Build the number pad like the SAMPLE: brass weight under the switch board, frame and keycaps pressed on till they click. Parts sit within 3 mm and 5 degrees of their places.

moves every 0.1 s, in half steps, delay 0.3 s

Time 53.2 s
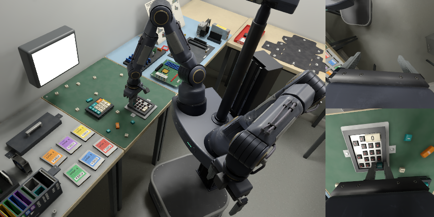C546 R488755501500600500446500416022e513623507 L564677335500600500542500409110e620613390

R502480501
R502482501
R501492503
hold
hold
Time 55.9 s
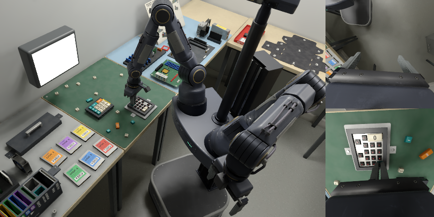C546 R488754501500600500451500413005e514622508 L564677335500600500542500409110e620613390

R499480502500498500525
R489472507500494500500
R475474513499486502500
R450482524501472504500
R425488536502456507500
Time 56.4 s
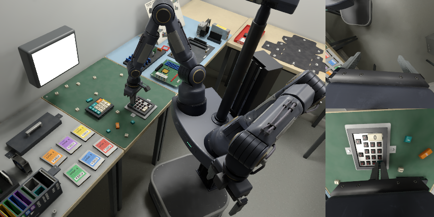C546 R488752502500600500452500413005e516621509 L564677335500600500542500409110e620613390

R405494547501444509500
R395498552501438509500
R388498554501436511500
R386498553500436513500
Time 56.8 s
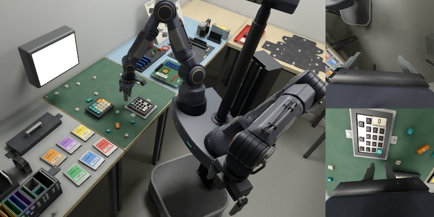C546 R478748506497600500470500405030e516621513 L564677335500600500542500409110e620613390

R386498553498434512500
R388498554496434511500
R388498554494434511500
R386498553494434511500
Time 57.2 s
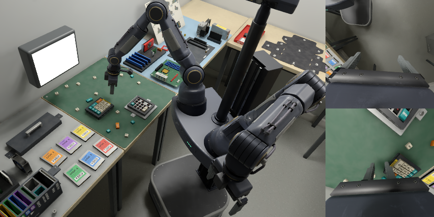C546 R454748517491600498515499401030e509628522 L564677335500600500542500409110e620613390

R389498550494436511500
R389498550493436508500
R403502544494444506500
R420508537494454506500
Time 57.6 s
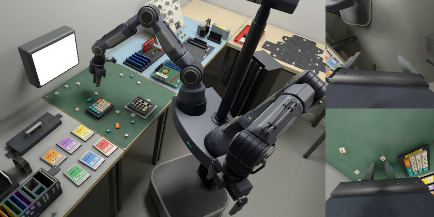C546 R431748529487599489559498419030e500642534 L564677336500600500542500409110e620613390

R438516528496464507500
R455530521498474506500
R473534512499486504500
R487524506499494502500
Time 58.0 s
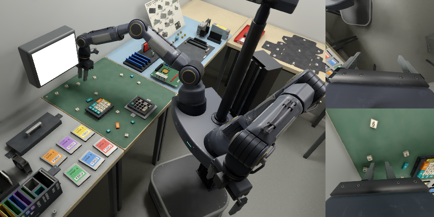C546 R410749538490597479586498449030e489664540 L564677336500600500542500409110e620613390

R497508501
hold
R502498501
hold
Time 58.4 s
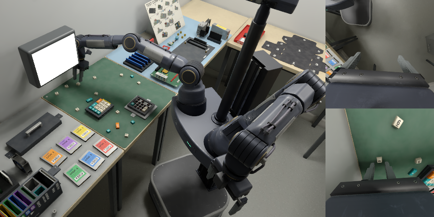C546 R404756541491597475592499460030e483681538 L563677336500600500542500409110e620613390

hold
R503498499
hold
hold
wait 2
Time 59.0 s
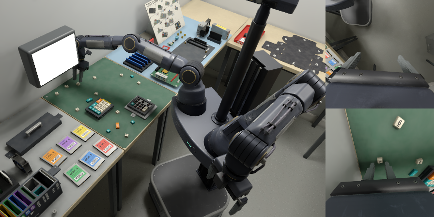C546 R404756541491597476592499460030e483681538 L564677336500600500542500409110e620613390

hold
R503510499
R503522499501500503500
R503528499
R503522499
R503516499
R503508499500500500483
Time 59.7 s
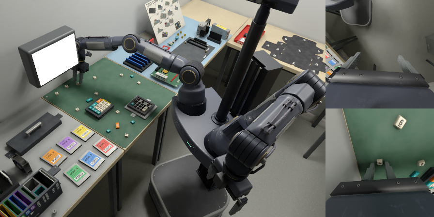C546 R404759541490597476592500460030e483682538 L564677336500600500542500409110e620613390

R502502501
hold
hold
R503496499
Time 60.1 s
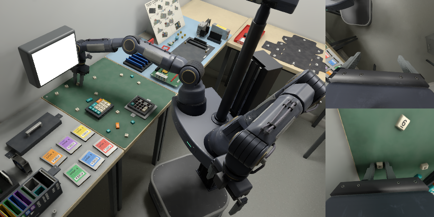C546 R404763541490597476592500460030e483683538 L564677336500600500542500409110e620613390

R503486499
R503470499500502500495
R512446496500512500500
R527432490500524500500
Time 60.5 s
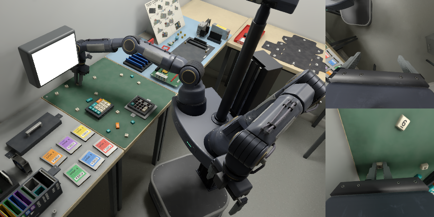C546 R404763541490597476592500460017e483684538 L564677336500600500542500409110e620613390

R542442482500540500500
R555462474500552500500
R566476467500564500500
R580486463500578500500
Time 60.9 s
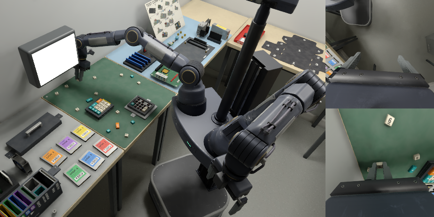C546 R407752540487597478586500450017e486672539 L564677336500600500542500409110e620613390

R594494457500590500500
R602500453498596499500
R604500452498602499500
R602502453499600497500
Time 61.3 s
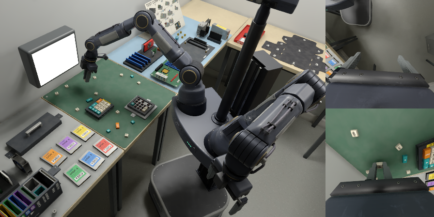C546 R421748533477597488551501414017e497648537 L564677336500600500542500409110e620613390

R600500453499600497500
R599500455501600498500
R601500455500600500500
R604500454500604500500
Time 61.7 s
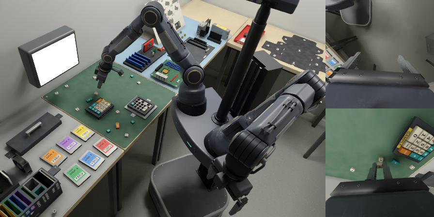C546 R442748522474597505481500402017e505631519 L564677336500600500542500409110e620613390

R606500453500608500500
R609498450500614500500
R612498448500616500500
R609500450500612500500
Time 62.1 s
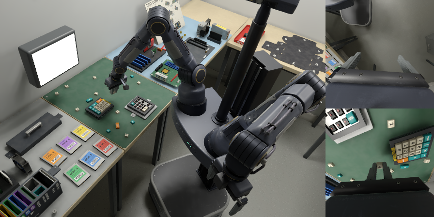C546 R462748513484597521421500439017e511625493 L564677335500600500542500409110e620613390

R602502453498602499500
R585504460498586499500
R559508473499560497500
R537510485501538498500
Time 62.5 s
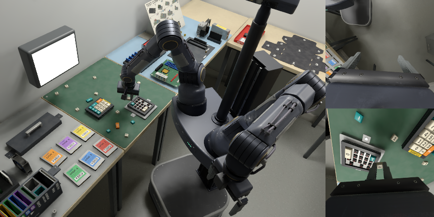C546 R485748502503596526401499516017e521626469 L564677335500600500542500409110e620613390

R516510495500518500500
R506508500
R501504503
hold
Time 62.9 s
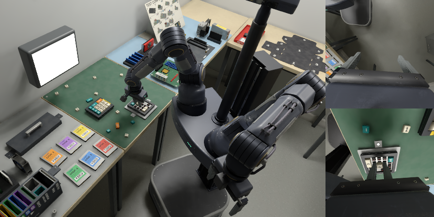C546 R496749496514596523415499553017e526628461 L564677335500600500542500409110e620613390

hold
hold
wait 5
R499510502498500499500
R499518504
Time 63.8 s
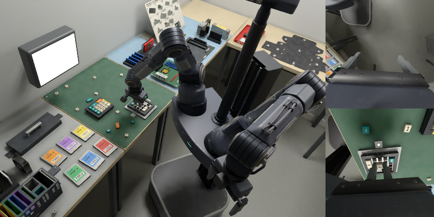C546 R496750496514596523416499554017e525628461 L564677335500600500542500409110e620613390

R499522504
R501518503
R501512503
R501506503498498499510
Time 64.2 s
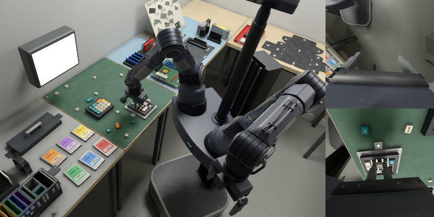C546 R496753496514597522416500554017e523629461 L564677335500600500542500409110e620613390

R500504500500498500505
R500500500500500500500
hold
hold
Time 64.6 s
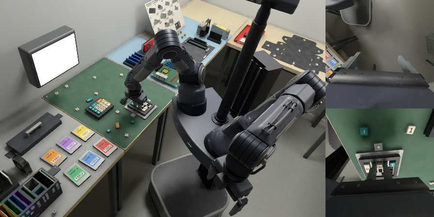C546 R496755497514597522416500554017e520631461 L564677335500600500542500409110e620613390

R501500503
R501498503497500501500
R501488503492500504500
R501478503486500510500
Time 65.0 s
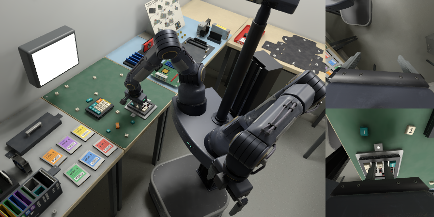C546 R496755496514597522416500554022e520631461 L564677335500600500542500409110e620613390

R501482503479500512500
R502492501477500513500
R501500503479500514500
R501502503482500511500
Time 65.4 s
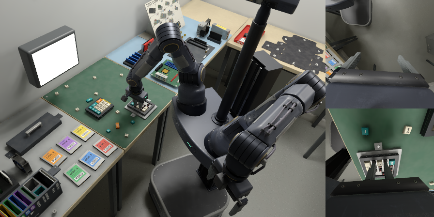C546 R496752496509598515416500554022e521627466 L564677335500600500542500409110e620613390

R501502503489500507500
hold
hold
hold
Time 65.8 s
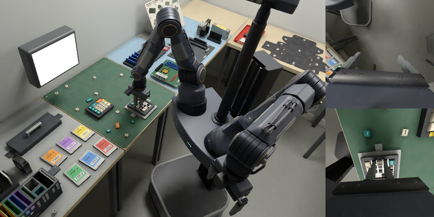C546 R496752497501600500415501553022e520621484 L564677335500600500542500409110e620613390

R502498501500500500485
hold
R502504501
R502510501
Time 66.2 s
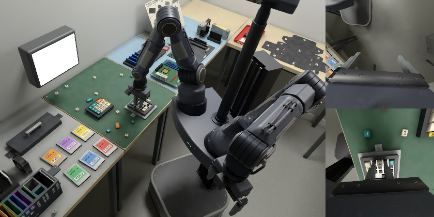C546 R496752497500600500415500553022e520620486 L564677335500600500542500409110e620613390

R502514501
R502512501
R502512501
hold
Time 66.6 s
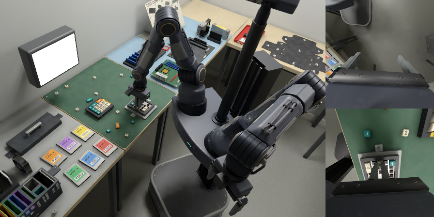C546 R496754496500600500415500553005e519621486 L564677335500600500542500409110e620613390

hold
R502496501
R499480502498500499525
R491472510498502499500
R480474521500504500500
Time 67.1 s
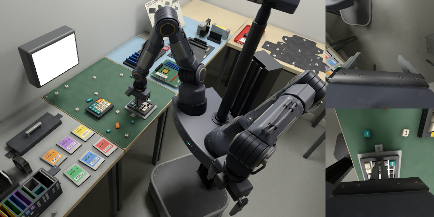C546 R496754496500600500415500553005e518621486 L564677335500600500542500409110e620613390

R458482539500508500500
R435488557500510500500
R417494572500514500500e453520529
R408496581500514500500
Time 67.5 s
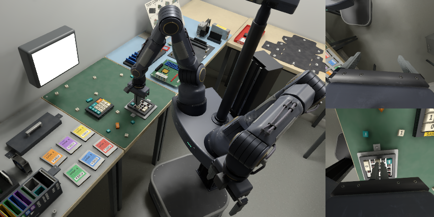C546 R494750498500600500416500555004e522619486 L564677335500600500542500409110e620613390

R407498585500514500500
R404500586499516502500
R402500586501516503500
R403498584502516501500
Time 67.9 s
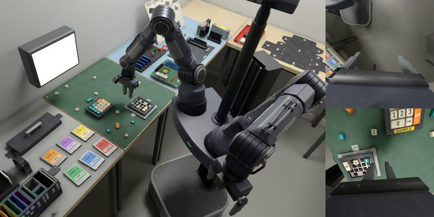C546 R478748512501600500421501562030e513623491 L564677335500600500542500409110e620613390

R403498584500516500500
R402498586499516502500
R402498588501516503500
R406500581501516503500
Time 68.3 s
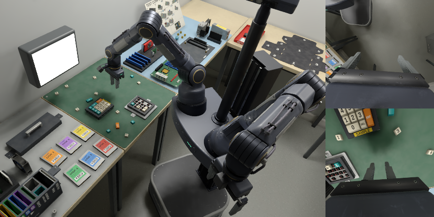C546 R457748530501600500429501570030e500633497 L564677335500600500542500409110e620613390

R415504573499514502500
R426512564499512502500
R445528545501508503500
R466538527501504503500
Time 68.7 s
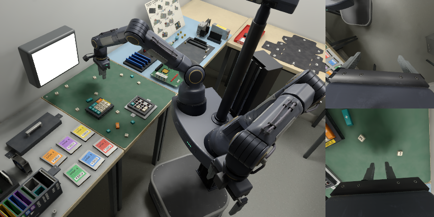C546 R437748548501600500438501578030e488648506 L564677336500600500542500409110e620613390

R486530512
R496516505
hold
R503500499
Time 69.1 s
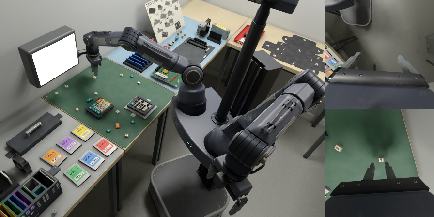C546 R426753558501600500443501582030e481663515 L564677336500600500542500409110e620613390

hold
hold
hold
hold
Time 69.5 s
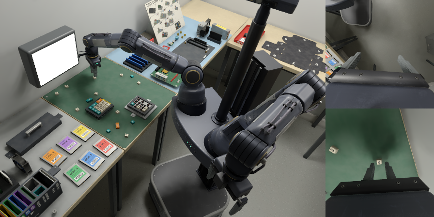C546 R425756559500600500443500582030e481665516 L564677336500600500542500409110e620613390

hold
R503496499
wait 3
R503514499
R503526499
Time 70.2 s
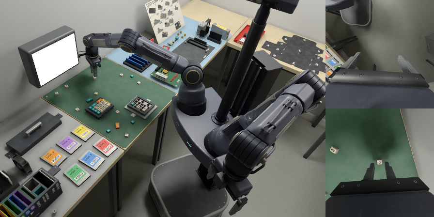C546 R425756559500600500443500582030e481664515 L564677336500600500542500409110e620613390

R503530499
R502526501500502500500
R502518501
R502510501500500500483
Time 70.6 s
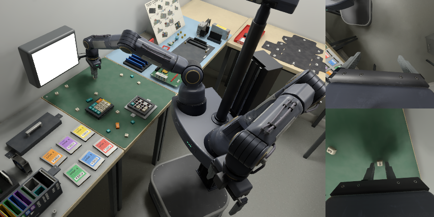C546 R425760559500600500443500582030e480666515 L564677336500600500542500409110e620613390

R501502498
hold
hold
hold
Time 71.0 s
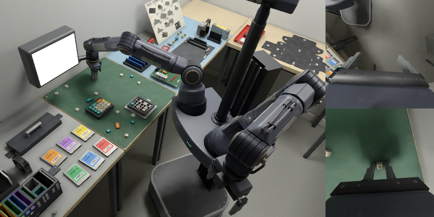C546 R425763559500600500444500583030e480669516 L564677336500600500542500409110e620613390

hold
R502496501
R502486501500500500495
R504470499
R513448492500492500500
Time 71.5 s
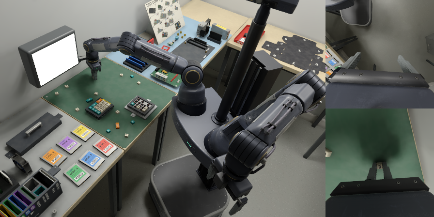C546 R425763559500600500444500583017e479669516 L564677336500600500542500409110e620613390

R526432483500482500500
R548438469500466500500
R572458454500450500500e542412461
R592478438500436500500
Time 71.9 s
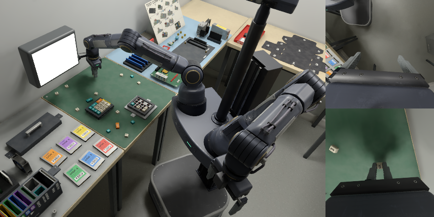C546 R426758558500600500442500581017e481664515 L564677336500600500542500409110e620613390

R600492432501428498500
R606498427501422498500
R608500426501420498500
R608500426498422499500
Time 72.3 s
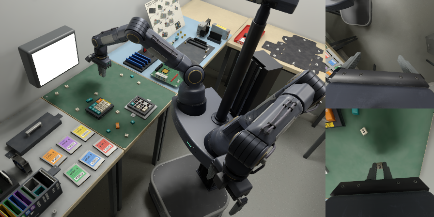C546 R441748547499600500415499552017e490646508 L564677336500600500542500409110e620613390

R605500429499424497500
R607500430501424498500
R608500428501422498500
R605500429499426497500
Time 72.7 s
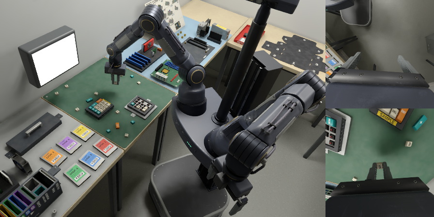C546 R460748533499600500400499504017e503630506 L564677335500600500542500409110e620613390

R605500429498424499500
R595500436500432500500
R583502445500442500500
R561506461501458498500
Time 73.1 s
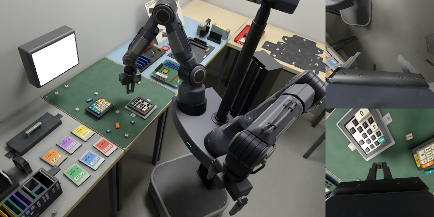C546 R485748516500600500417500445017e517620507 L564677335500600500542500409110e620613390

R537508478499474497500
R516510490498488499500
R507510498
hold
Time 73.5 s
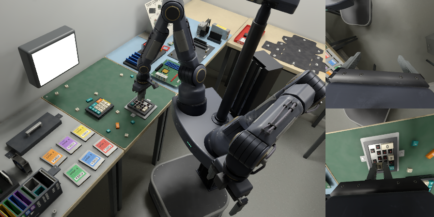C546 R500749505500600501443500418017e524616506 L564677335500600500542500409110e620613390

hold
hold
hold
hold
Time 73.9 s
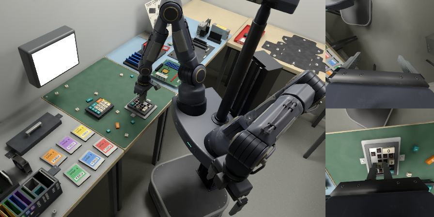C546 R501751504500600500446500416017e523617506 L564677335500600500542500409110e620613390

R499500502
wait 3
R502508501
R503516499502500501500
R503518499
R503514499
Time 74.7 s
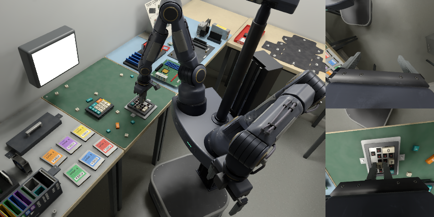C546 R501751505500600500446500416017e522617506 L564677335500600500542500409110e620613390

R502510501
R501506503500500500510
R501502503500500500505
hold
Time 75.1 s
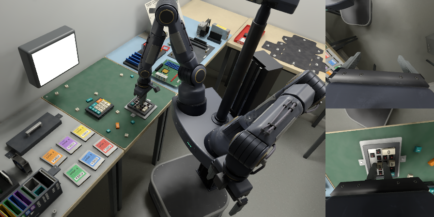C546 R501754504500600501446501416017e518619504 L564677335500600500542500409110e620613390

hold
hold
hold
R502498501
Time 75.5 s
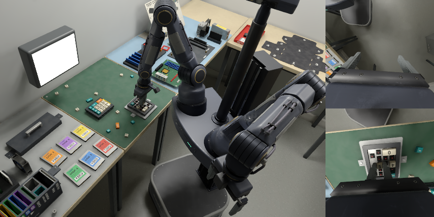C546 R501755504500600501446501416017e517620504 L564677335500600500542500409110e620613390

R502488501
R502480501
R501484503
R501492503
hold
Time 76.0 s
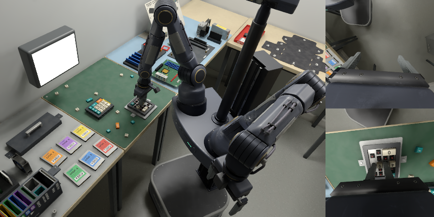C546 R501754504500600501446501416022e518619504 L564677335500600500542500409110e620613390

hold
hold
R502498501500500500485
R502500501
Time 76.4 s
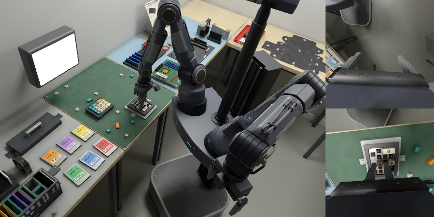C546 R501752504500600501446501416022e521618505 L564677335500600500542500409110e620613390

R499506502498500499500
R499512502
R500514500
R502514501
R502512501
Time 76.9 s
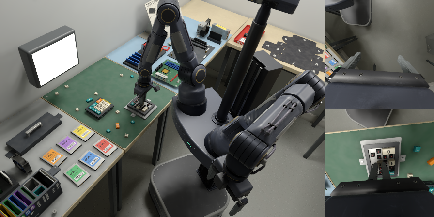C546 R501753504501600500446500416005e520618505 L564677335500600500542500409110e620613390

hold
hold
R502496501
R501482498500500500525
R494474492500506500500
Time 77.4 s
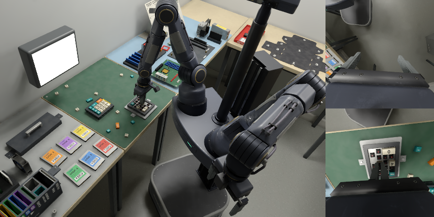C546 R501754504500600500446500416005e518619505 L564677335500600500542500409110e620613390

R487474481500512500500
R471480461500524500500
R455486439500536500500
R441494422500548500500
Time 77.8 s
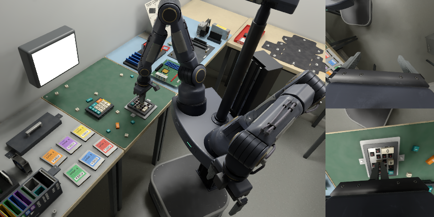C546 R500751503500600500445500417006e522617505 L564677335500600500542500409110e620613390

R434498411500554500500
R431498408497556501500
R433500410497554501500
R440506419500548500500
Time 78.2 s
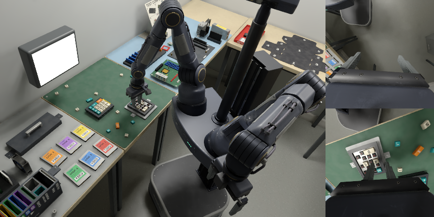C546 R491748492501600500426501432030e522618494 L564677335500600500542500409110e620613390

R446514428500544500500
R461528451499532502500
R477538474497518501500
R489532488497508501500
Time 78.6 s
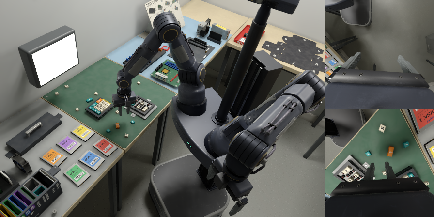C546 R477749473501600500406501465030e518624476 L564677335500600500542500409110e620613390

R497516497
R501506503
R501500503500500500500
R501498503
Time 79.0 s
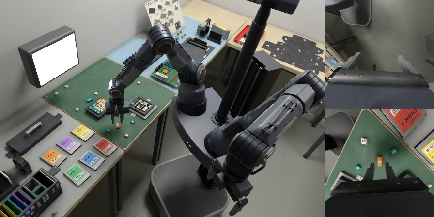C546 R471755466501600500402501481030e513631468 L564677335500600500542500409110e620613390

hold
R501500503
hold
R501506503
